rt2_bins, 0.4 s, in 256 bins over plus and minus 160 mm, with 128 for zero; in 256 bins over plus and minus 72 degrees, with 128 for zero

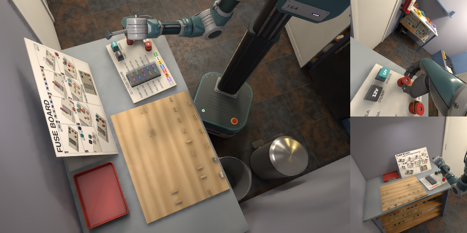R 192 -563 61, -2 -1 -100, -81 -59 2, 23, tips 15 28 124, 25 66 126, 6 65 125, -10 42 56, -22 42 51. Base. Camera 796 -244 1045, -32 -2 -95, -31 95 8

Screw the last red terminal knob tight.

0 127 127 128 128 127 194 165 128 123 128 128 134 128 128 134 128 128 127 129 128 128 129 128 128 128
